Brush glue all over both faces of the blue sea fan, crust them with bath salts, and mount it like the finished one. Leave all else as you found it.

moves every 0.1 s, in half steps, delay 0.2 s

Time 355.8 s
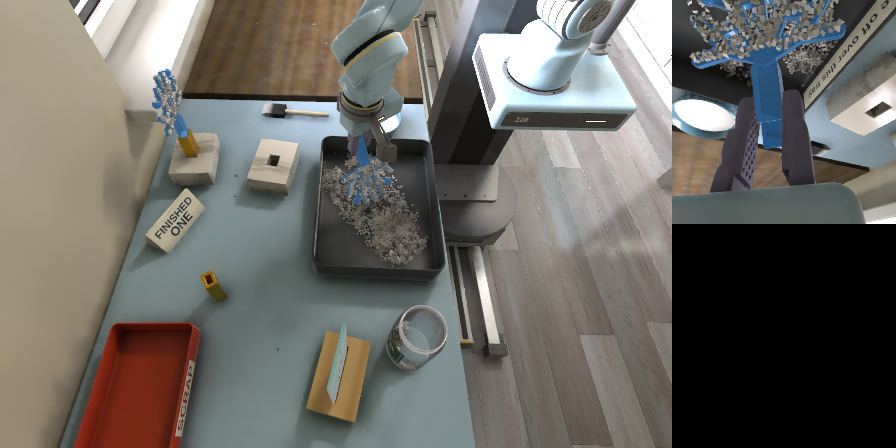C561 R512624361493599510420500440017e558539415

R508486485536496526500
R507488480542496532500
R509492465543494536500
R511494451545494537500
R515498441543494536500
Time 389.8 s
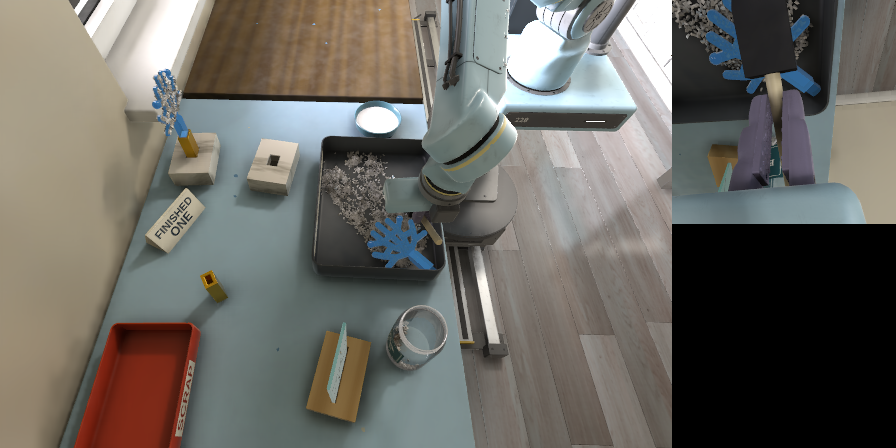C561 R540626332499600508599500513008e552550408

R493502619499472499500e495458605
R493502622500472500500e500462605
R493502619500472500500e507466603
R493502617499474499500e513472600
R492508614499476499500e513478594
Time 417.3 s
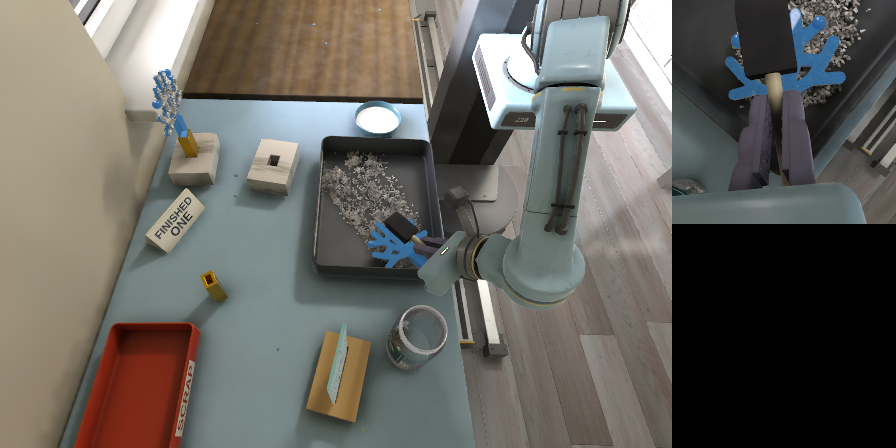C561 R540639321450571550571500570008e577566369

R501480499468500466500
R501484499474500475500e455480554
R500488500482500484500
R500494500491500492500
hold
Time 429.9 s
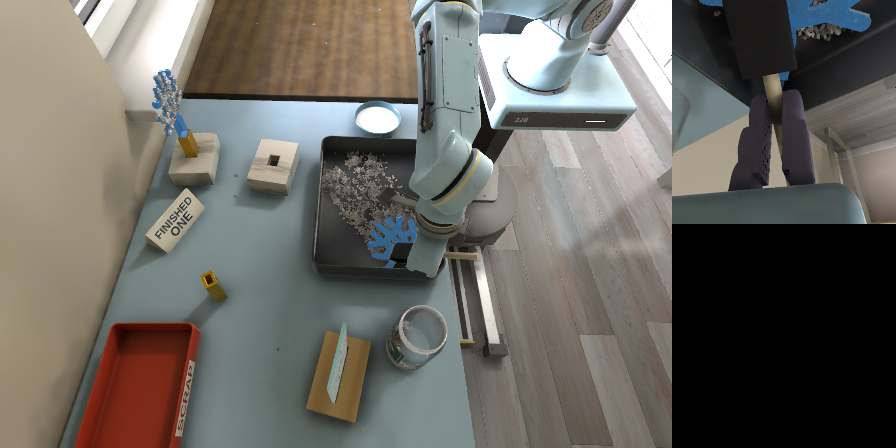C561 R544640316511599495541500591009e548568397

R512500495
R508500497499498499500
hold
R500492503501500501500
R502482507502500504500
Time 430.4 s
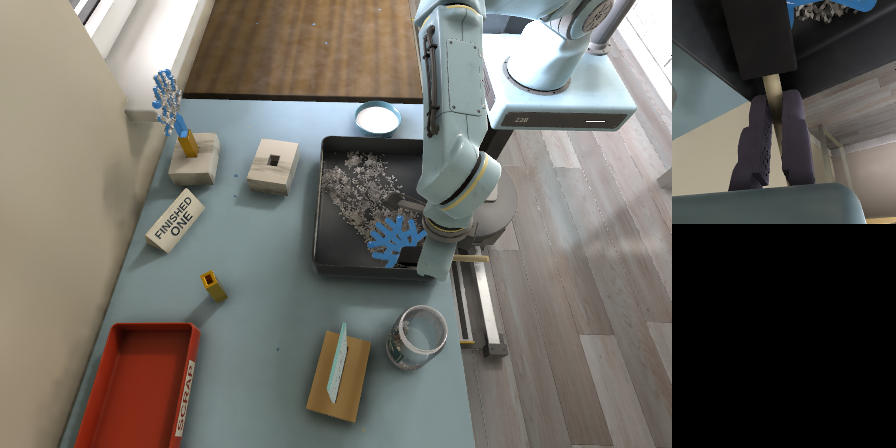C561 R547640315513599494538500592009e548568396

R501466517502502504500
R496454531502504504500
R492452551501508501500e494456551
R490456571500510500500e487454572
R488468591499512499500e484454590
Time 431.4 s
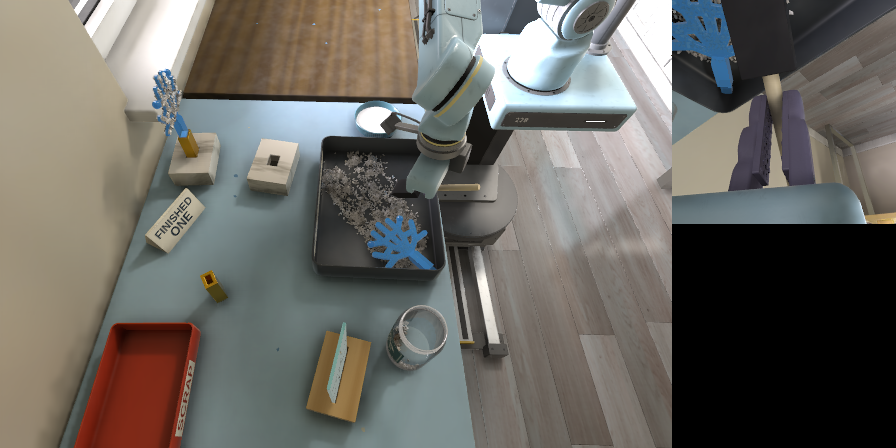C561 R544626344511599494549500587008e545550425

R486502618500514500500e513474605
R486502618500512497500
R487510611500510497500
R487518601499510499500
R491526586499508499500e511504569
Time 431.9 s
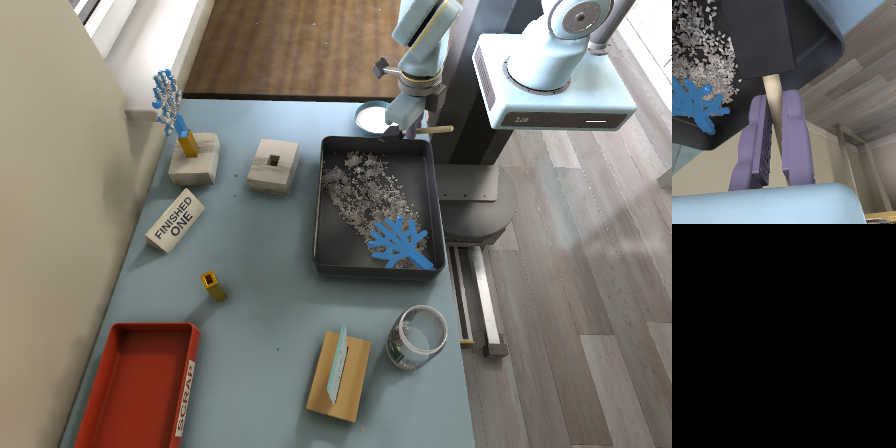C561 R539627380511599491561500580008e549541459

R491534570500506497500e502514555
R494542546e493520532
R496542526
R498536511
R499530504
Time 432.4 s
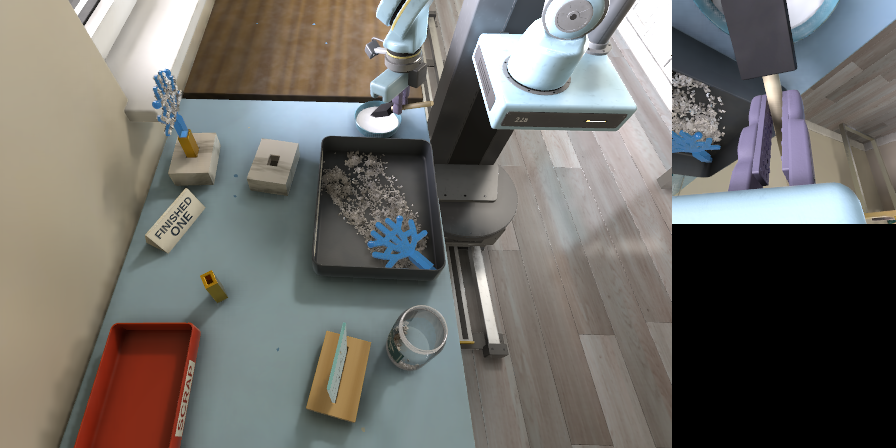C561 R536635398512599490565500576008e550544471

R501522501
R500514500
R500508500
hold
hold
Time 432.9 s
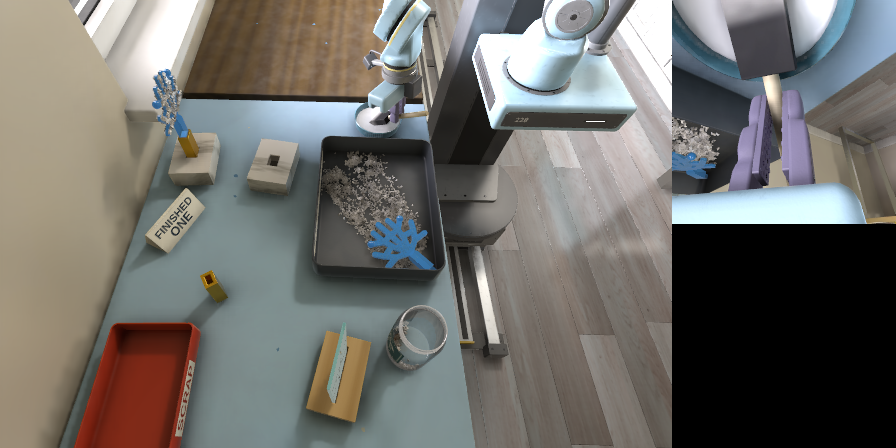C561 R536642400512599490565500576008e547547471

R500500500499500499500
hold
hold
R500494500
R500488500
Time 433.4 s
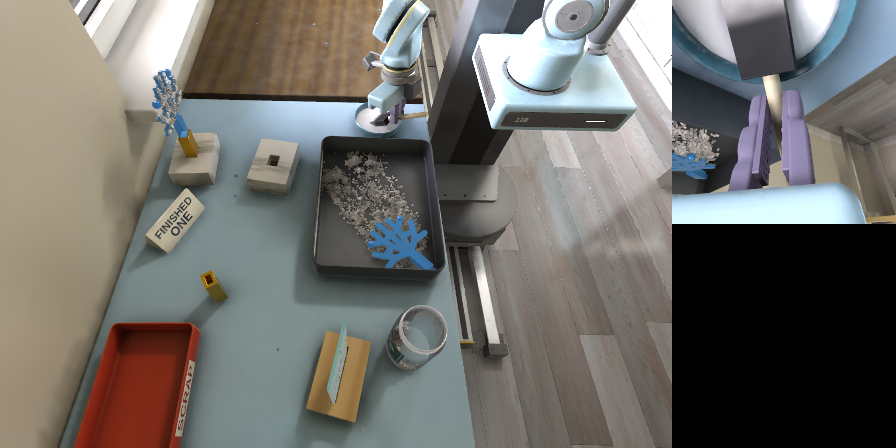C561 R536643400512599490565500576008e547547471

R500478497
R500468494
R499456483
R498450466500502500500e509482481
R497454441500504500500e499488462
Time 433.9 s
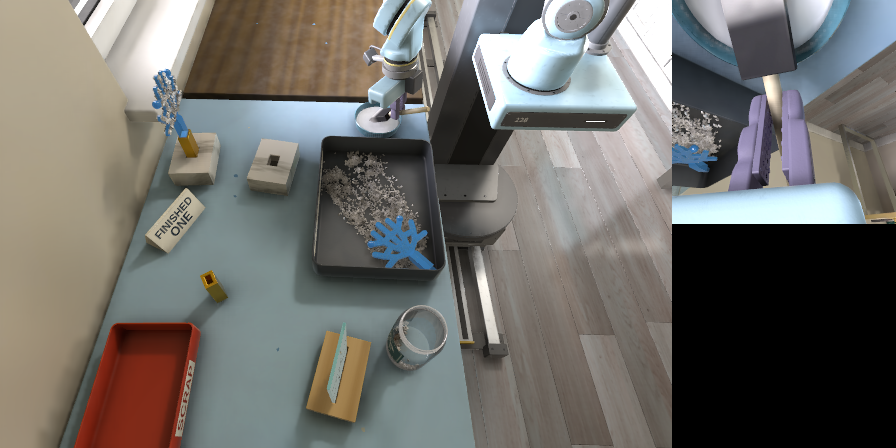C561 R536637399512599490565500576008e550544471

R497462422500506500500e490496443
R497474404501506501500e483504426
R497486395500506500500
R496496390500506500500
R495502391500508500500
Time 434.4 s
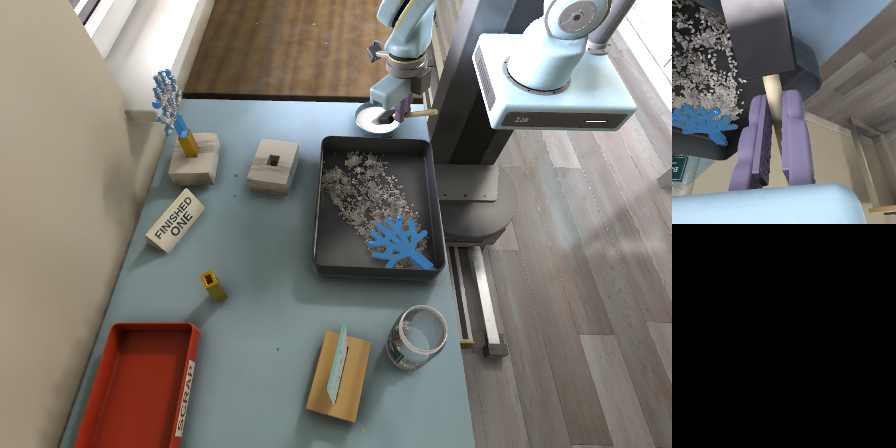C561 R536627379512599489568500573008e547543454

R495506388500508500500e484530403
R495508388499506501500e487536406
R497512393499506501500e492538407
R497518398500506500500e498538409
R495524418500506500500e500538422
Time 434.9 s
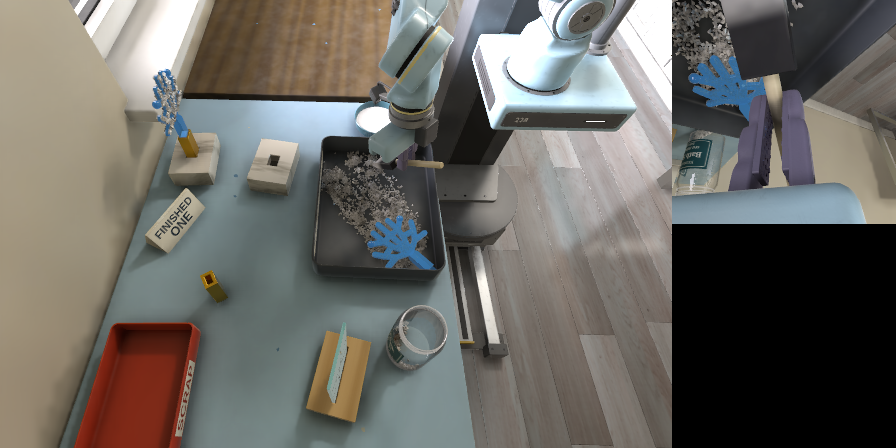C561 R535627352511599489572500569008e544550433

R496526435e501534439
R499522459499502501500e499526462
R500520476
R500518492500502500500
R500520497
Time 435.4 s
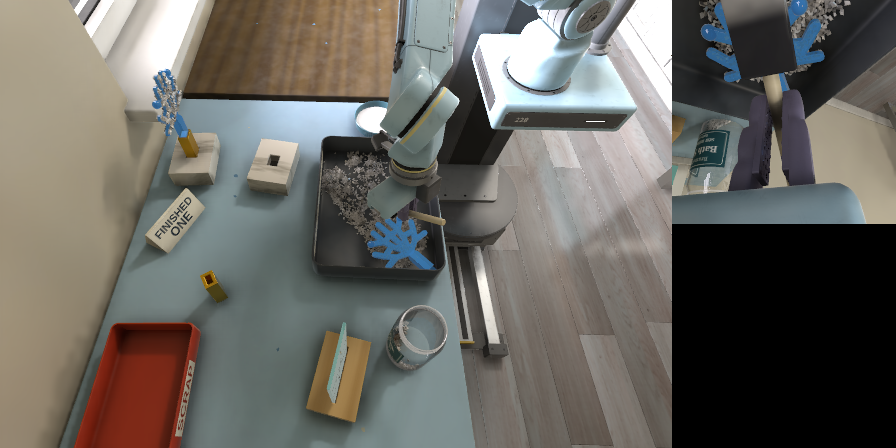C561 R535633331511599488575500566008e544559414

R500522500499500499500
R500524500496500499500
R499520501496500499500
R500512500497500497500
R504504496
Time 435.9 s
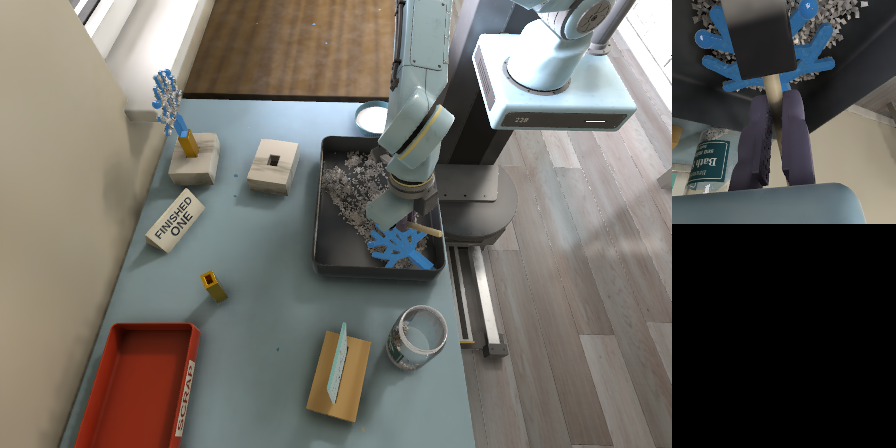C561 R535639330511598486576500565008e542563413

R508502491499500499500
R511502488497500497500
R511500488
R511500488497500497500
R511500488497500497500
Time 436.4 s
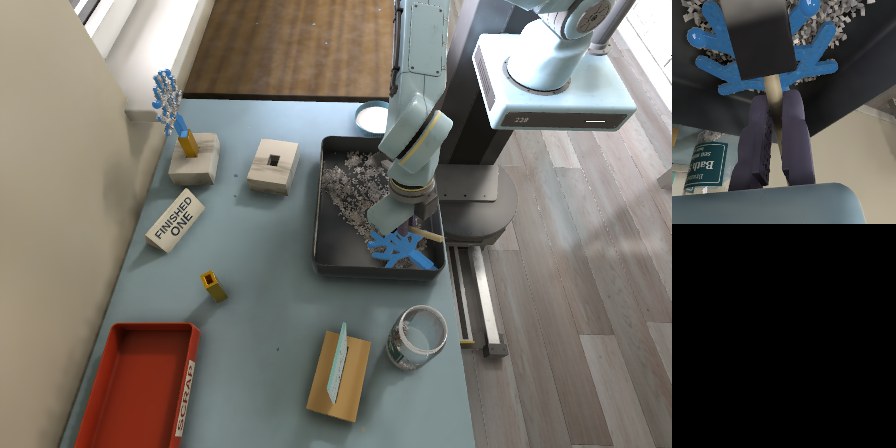C561 R536640328513598485576500565009e542564412

R509502487497500497500
R509502487497500497500
R511502488497500497500
R509500490497500497500
R509500490
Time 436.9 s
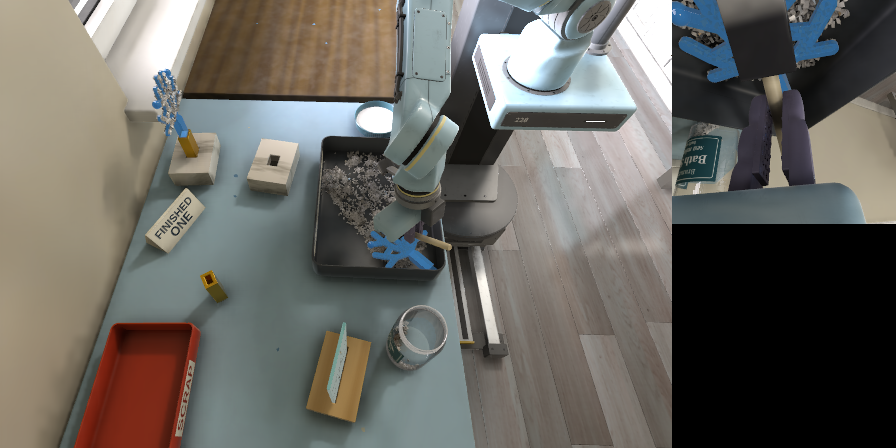C561 R539640325515597483576500565009e542565410

R509500490497500497500
R511502488
R509502487
R509502487497500497500
R509500490
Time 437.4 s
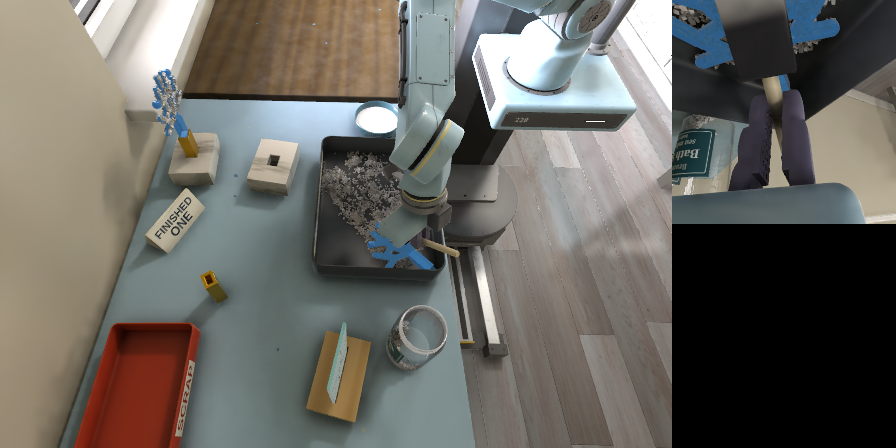C561 R541640322516597481576500565009e543566408

R509500490497500497500e496510499
R511500488
R506502490499500499500
R511500488497500497500
R511500488
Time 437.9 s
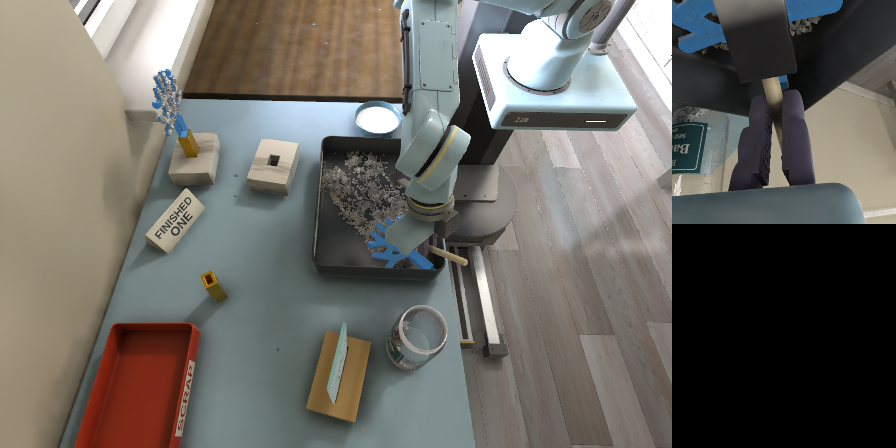C561 R544640319518596479576500565009e542568407

R509500490497500497500
R509502490
R508502488497500497500
R509500487
R509500490
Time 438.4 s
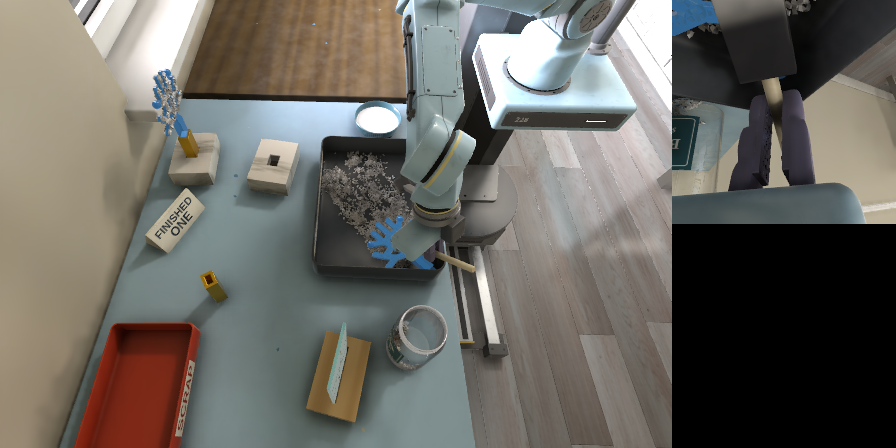C561 R547640316520595477576500565009e543569405

R505500494499500499500
R501500499
R499494501
R499488501
R497486503
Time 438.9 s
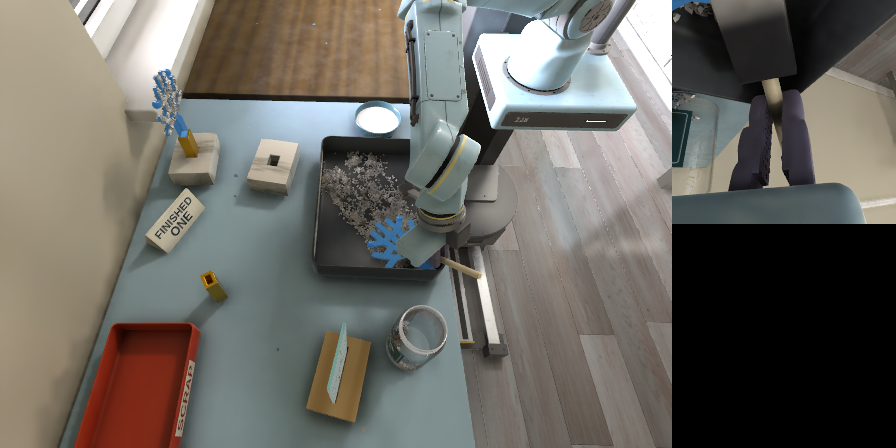C561 R548640314521595476576500565008e543569405

R497488503
R499492501
hold
hold
hold
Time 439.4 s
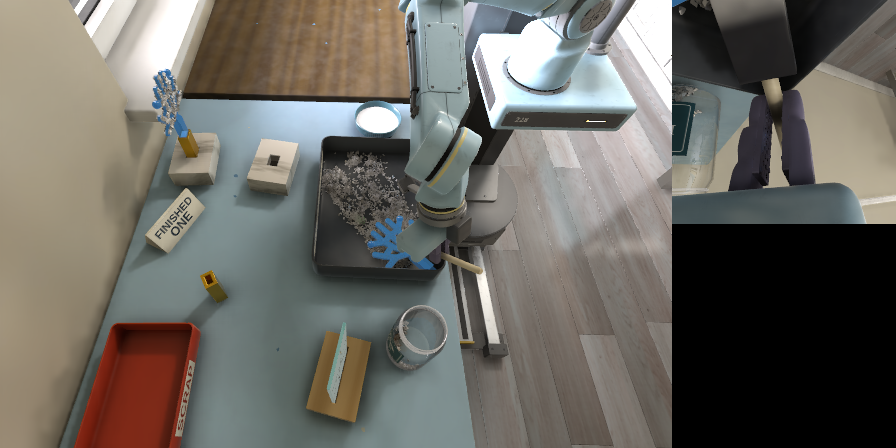C561 R548637315521595476576500565008e543568405

hold
hold
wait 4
R493500517499512499500
R486502533496522499500
R483504541496526499500
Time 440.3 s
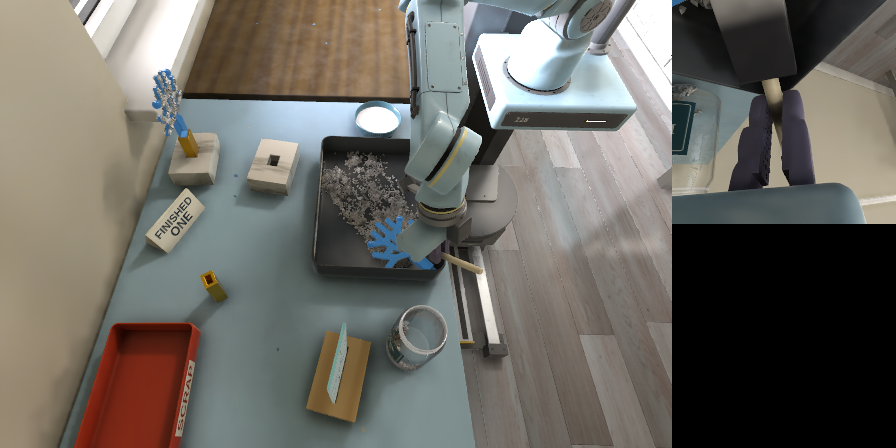C561 R547638316520595475578500563008e543567407

R485510538496526496500e484494548
R490514523496516496500
R496512507
R501506493499504499500
R502504489499506499500
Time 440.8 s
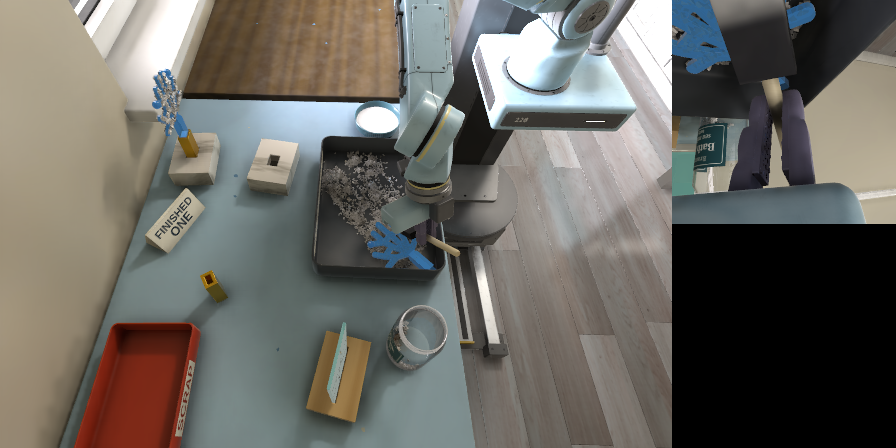C561 R544640324518593468587500549009e540565417

R503502484496506499500
R505500483496508499500
R505500486499508499500
R503500484499508499500
R502500486496508499500
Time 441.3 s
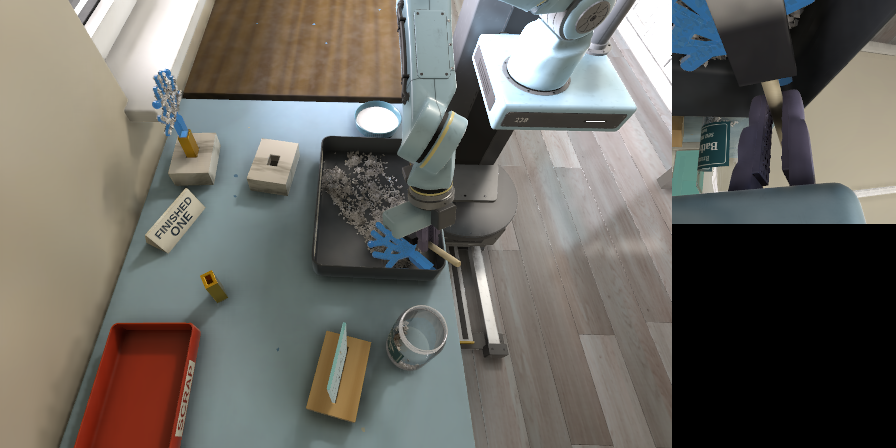C561 R545640320516592465590500543009e540566414

R503500487496506499500
R503502487497506500500
R503502484499508499500
R503500484499508499500
R503500487497508500500
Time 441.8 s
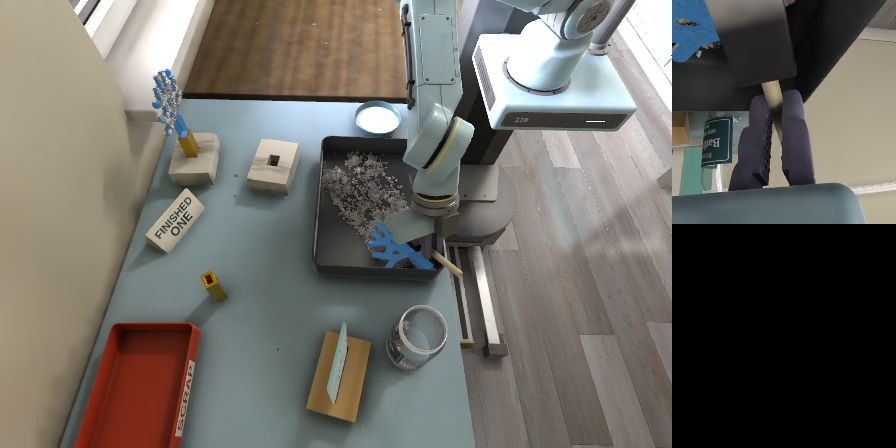C561 R545640316515591462593500536009e541566412

R502500486496508499500
R502500486496506499500
hold
R501498499500502500500
R500492503503500500500
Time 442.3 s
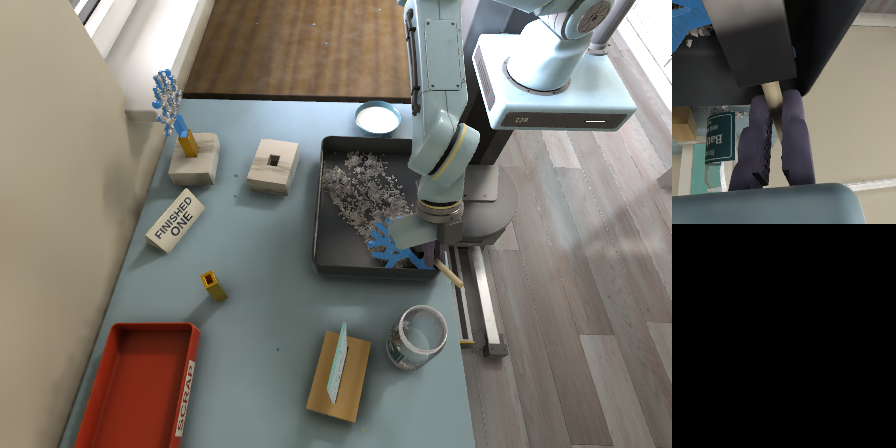C561 R546640313513590459595500531009e542566410

R500482506504500501500
R499466516504498501500
R497456530504494501500e502472528
R494452551503492500500e494470551
R491458573501488501500e491468573
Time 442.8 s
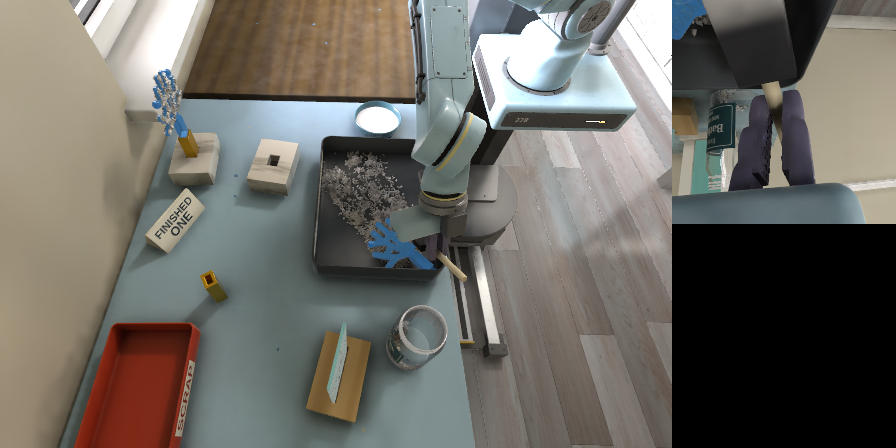C561 R546635315513591462595500531008e543562411

R490468593500486500500e488474589
R489482605499484499500
R485492616497484497500
R487500620497484497500
R487502620500484497500e495500611
